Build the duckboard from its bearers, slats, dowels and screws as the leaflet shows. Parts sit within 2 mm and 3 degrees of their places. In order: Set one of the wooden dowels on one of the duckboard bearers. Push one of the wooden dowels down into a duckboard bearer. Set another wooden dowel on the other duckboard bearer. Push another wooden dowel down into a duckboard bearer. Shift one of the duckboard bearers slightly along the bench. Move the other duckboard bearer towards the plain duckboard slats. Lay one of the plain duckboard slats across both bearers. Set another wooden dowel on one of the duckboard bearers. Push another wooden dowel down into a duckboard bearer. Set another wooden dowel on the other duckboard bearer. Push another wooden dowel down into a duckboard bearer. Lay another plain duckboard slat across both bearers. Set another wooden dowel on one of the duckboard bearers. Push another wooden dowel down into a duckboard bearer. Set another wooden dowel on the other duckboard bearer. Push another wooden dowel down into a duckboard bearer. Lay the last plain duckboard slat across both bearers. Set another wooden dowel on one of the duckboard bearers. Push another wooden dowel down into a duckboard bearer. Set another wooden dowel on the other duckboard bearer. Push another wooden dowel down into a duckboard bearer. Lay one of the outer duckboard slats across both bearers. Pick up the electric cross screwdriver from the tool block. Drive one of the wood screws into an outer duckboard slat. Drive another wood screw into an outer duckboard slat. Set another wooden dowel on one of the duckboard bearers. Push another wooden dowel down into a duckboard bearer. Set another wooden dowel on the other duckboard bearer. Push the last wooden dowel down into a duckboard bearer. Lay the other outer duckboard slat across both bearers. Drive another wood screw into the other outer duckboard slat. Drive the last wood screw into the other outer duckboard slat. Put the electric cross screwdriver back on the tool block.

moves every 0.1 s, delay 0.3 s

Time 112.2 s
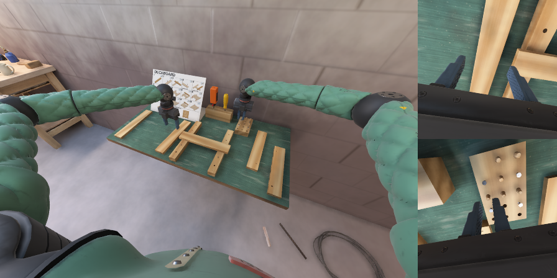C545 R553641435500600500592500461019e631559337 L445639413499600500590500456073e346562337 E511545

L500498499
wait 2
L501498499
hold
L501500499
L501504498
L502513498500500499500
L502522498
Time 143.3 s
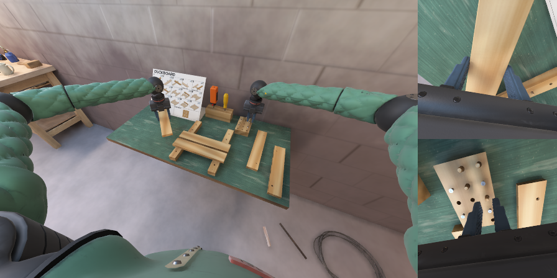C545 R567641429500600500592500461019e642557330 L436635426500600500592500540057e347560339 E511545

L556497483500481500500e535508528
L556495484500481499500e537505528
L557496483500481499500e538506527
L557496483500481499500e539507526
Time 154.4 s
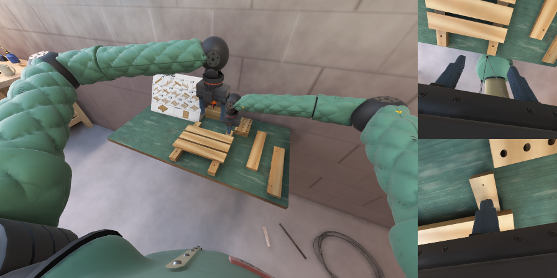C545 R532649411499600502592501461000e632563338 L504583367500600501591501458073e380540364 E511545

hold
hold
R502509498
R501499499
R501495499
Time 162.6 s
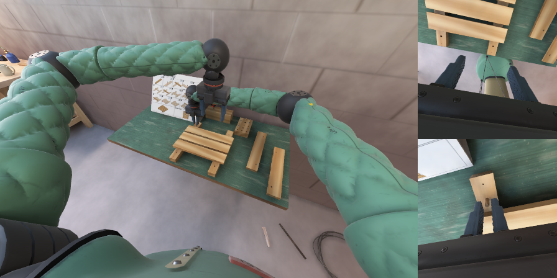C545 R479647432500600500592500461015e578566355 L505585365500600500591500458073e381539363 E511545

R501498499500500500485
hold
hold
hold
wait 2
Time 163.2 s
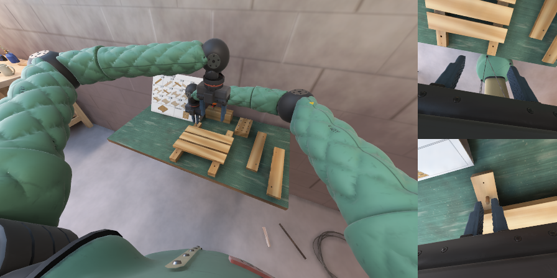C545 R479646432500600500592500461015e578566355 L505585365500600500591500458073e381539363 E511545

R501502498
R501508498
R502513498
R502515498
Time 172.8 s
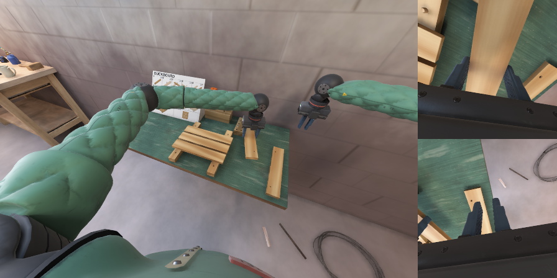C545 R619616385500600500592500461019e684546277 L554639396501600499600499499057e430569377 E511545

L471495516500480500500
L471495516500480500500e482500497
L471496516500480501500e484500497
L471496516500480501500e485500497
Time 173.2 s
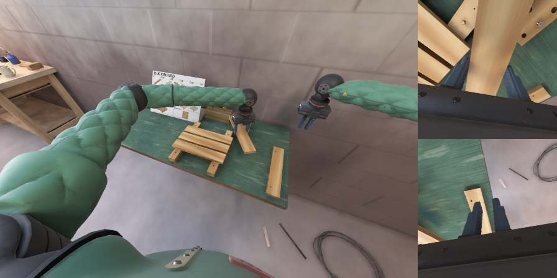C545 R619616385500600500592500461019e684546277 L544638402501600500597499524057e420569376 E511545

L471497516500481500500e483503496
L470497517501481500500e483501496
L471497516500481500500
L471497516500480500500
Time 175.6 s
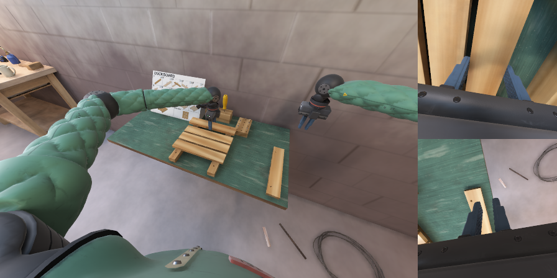C545 R619616385500600500592500461019e684546276 L506650425500600500538500592057e393574368 E511545

hold
hold
hold
L499504499
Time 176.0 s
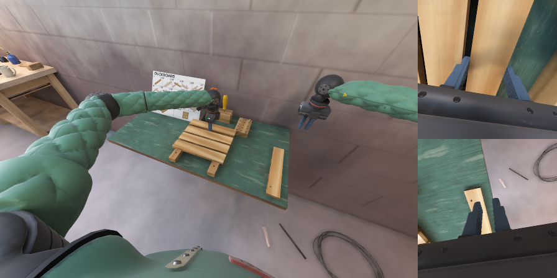C545 R619617385500600500592500461019e684547277 L506651425500600500538500592057e394575368 E511545

L498508499
L498512498
L498515498
L497518498
L497519497
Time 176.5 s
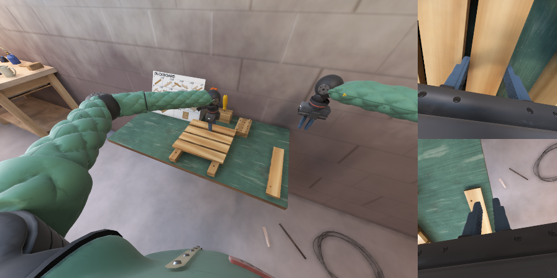C545 R619617385500600500592500461019e684547277 L506652425500600500538500592057e394576369 E511545

L497519497
hold
hold
L498509498
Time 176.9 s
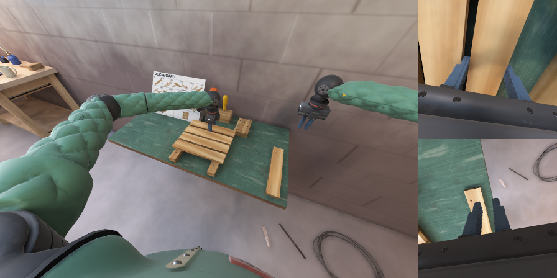C545 R619617386500600500592500461019e684547279 L506653426500600500538499592058e394577369 E511545

L499501499499500501510
L499499499499500501504
hold
L499497497500500500500
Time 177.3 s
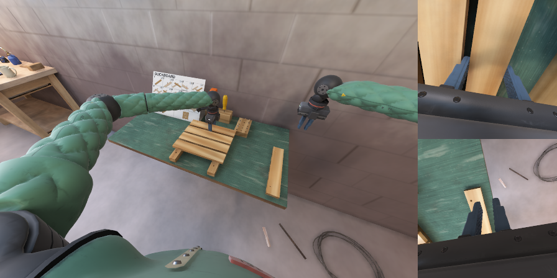C545 R619617386500600500592500461019e684547278 L506653426501600500538500592058e394577369 E511545

hold
hold
hold
hold
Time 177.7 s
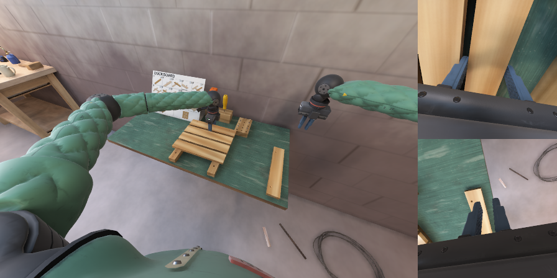C545 R619617385500600500592500461019e684546276 L506653424500600500538500592062e394576368 E511545

hold
L499496499
L499493499e506497503
L499488499
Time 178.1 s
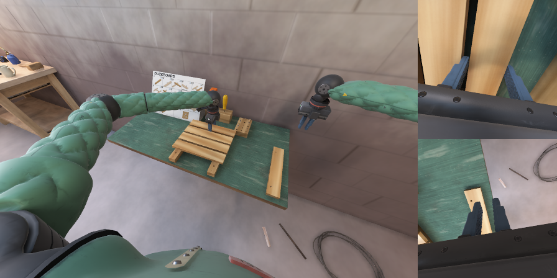C545 R619617385500600500592500461019e684547277 L506653425500600500538500592062e394576368 E511545

L499482500
L499471503
L499462507
L500455512e509481506
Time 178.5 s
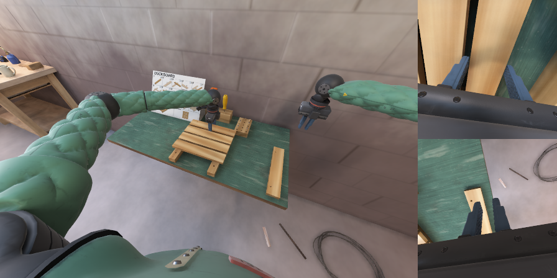C545 R619616385500600500592500461019e684546276 L506649425500600499538500592062e393573368 E511545

L500452518
L501449521
L500451521
L500449522e517480507
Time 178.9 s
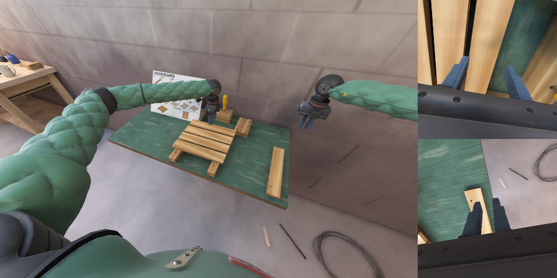C545 R619616385500600500592500461019e684546276 L506630430500600500538500592062e394565370 E511545

L500451522e519479507
Re497504507 L500453526501500500500e521479507
L500459531
L501470539
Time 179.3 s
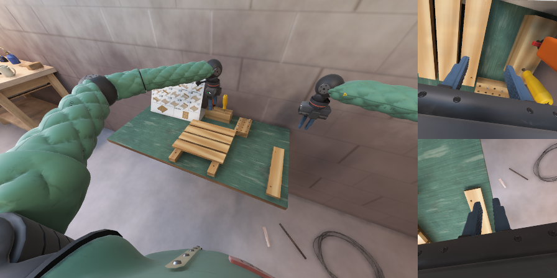C545 R619617385500600500592500461019e684546276 L506613438500600499538501592062e398556372 E511545

L502478546
L502489544e542496509
L501495539e540497507
L500501525
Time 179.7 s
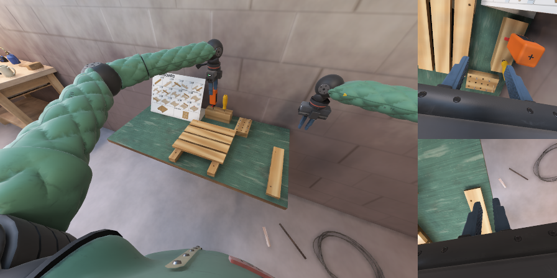C545 R619616385500600500592500461019e684547276 L507597456500600500538500592062e409549375 E511545

L499506511
L498504503
hold
hold
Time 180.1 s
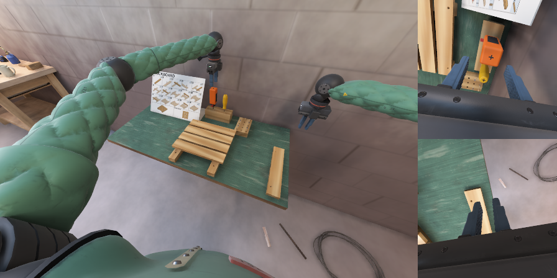C545 R619616385500600500592500461019e684546276 L508596467500600499538501592062e418547376 E511545

hold
hold
hold
L500509499
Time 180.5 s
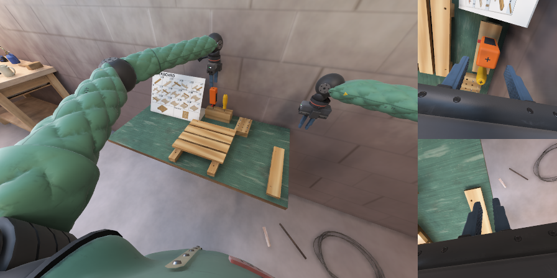C545 R619616385500600500592500461019e684547276 L508597468500600500538500592062e418548377 E511545

L500520499501501499500
L500530499
L499534499
L499535499e515520503
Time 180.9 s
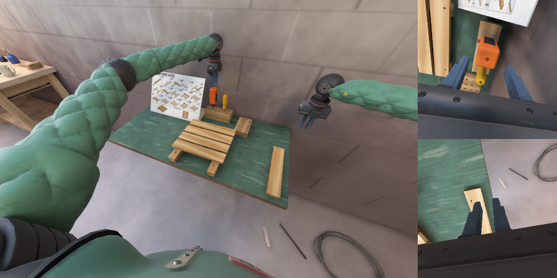C545 R619616385500600500592500461019e684547276 L508600468500600500538500592062e418550377 E511545

L499534499e513518501
L499528499
L499520499
L499511499
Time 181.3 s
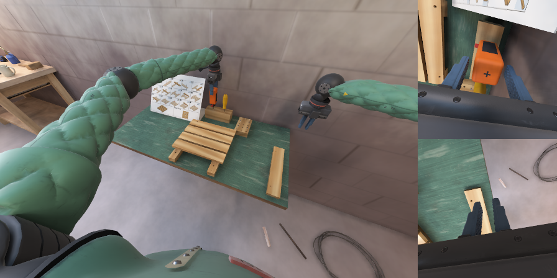C545 R619616385500600500592500461019e684547276 L508615468500600501539499592062e418557376 E511545

hold
hold
L499498498500500500460
L499498499500500500460
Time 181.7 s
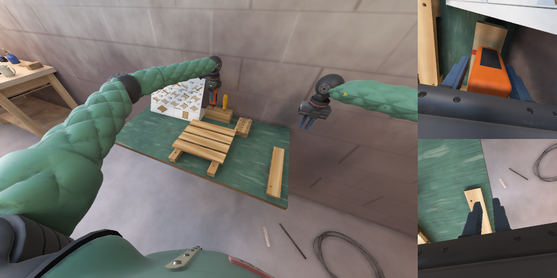C545 R619616385500600500592500461019e684547276 L509623468501600501539499592062e418561376 E511545

L498498499500500500460
L498498499500500500460
L499499499500500500460
L499499499500500500490
L499499499500500500490
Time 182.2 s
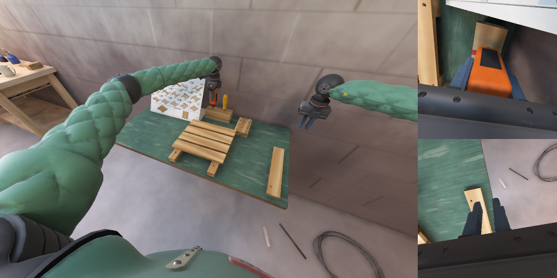C545 R619616385500600500592500461019e684547276 L508623468501600501539499592042e418561376 E511545

L499499499500500499490
hold
hold
hold
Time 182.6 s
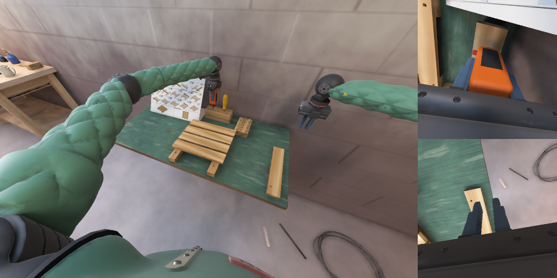C545 R619616385500600500592500461019e684547276 L508623468501600500539499592042e418561376 E511545

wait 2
L499491499
L499483498
L498472498
L498464498501500500500e511487503
L498460499e511483502
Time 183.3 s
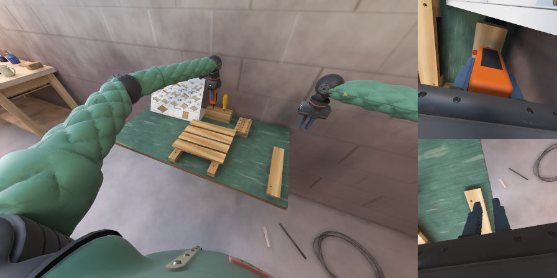C545 R619616385500600500592500461019e684547276 L508620467501600500539499592042e418560376 E511545

L498463498e513486503
L499473498e514492503
L500478499
L502474497
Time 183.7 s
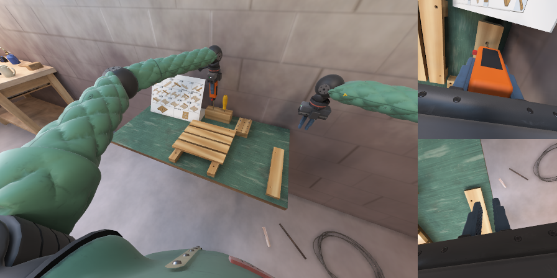C545 R619616385500600500592500461019e684547276 L508605467501600501539499592042e417553377 E511545

L504463493
L508453488e516481503
L511448485e518478503
L514447484499500501500e523478502
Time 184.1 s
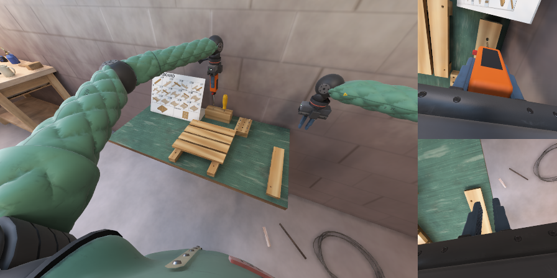C545 R619616384500600500592500461019e684547276 L509595466501600501539499592042e417548376 E511545

L516452483e523482501
L524461476e524485502
L529475470e520492501
L534492465e522502503
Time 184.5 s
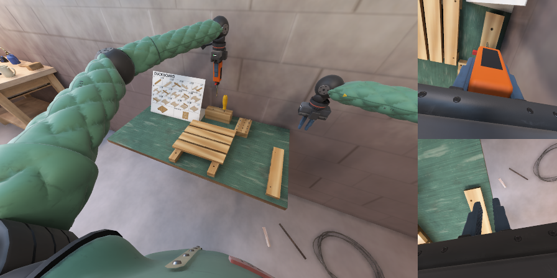C545 R619617385500600500592500461019e684547276 L516575460500600500539500592042e420538376 E511545

L534507465e520508503
L531524467e519516504
L526535472e517522504
L522540477e517526504
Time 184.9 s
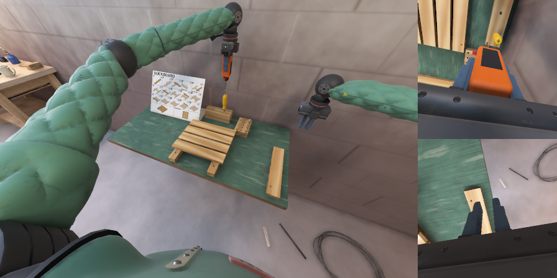C545 R619616385500600500592500461019e684547276 L531573445500600500539500592042e424536377 E511545

L522542477e517525503
L521542477
L521540477
L518538480
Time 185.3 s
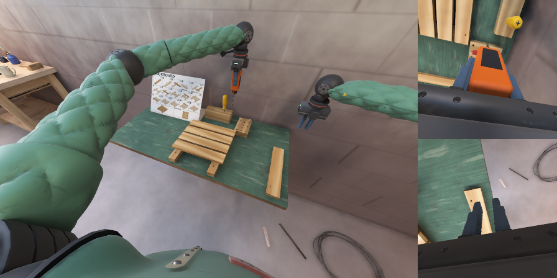C545 R619616385500600500592500461019e684547276 L540588437500600500539500592042e427544378 E511545

L512532486
L506524491e511516500
L502514496e510510500
L499505498e508507500
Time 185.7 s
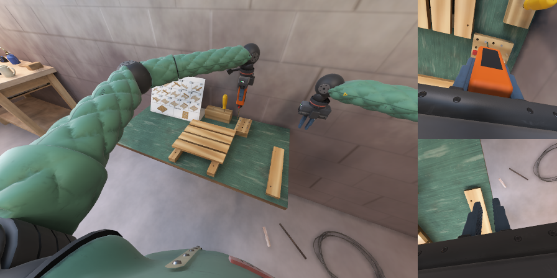C545 R619616385500600500592500461019e684547276 L548606429500600500539500592042e431553378 E511545

Le510506501
L499496499
hold
L499498499
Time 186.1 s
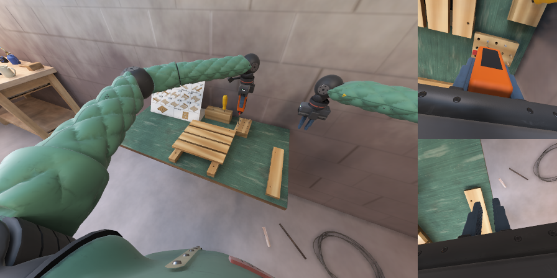C545 R619616385500600500592500461019e684546276 L549608428500600500539500592042e431554378 E511545

L500503499
L500507500
L500508500
L499505499
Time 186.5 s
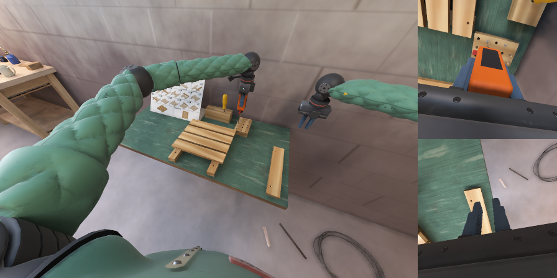C545 R619616385500600500592500461019e684547276 L549609428500600500539500592042e431554378 E511545

L499504498
L499504499
hold
L499502499
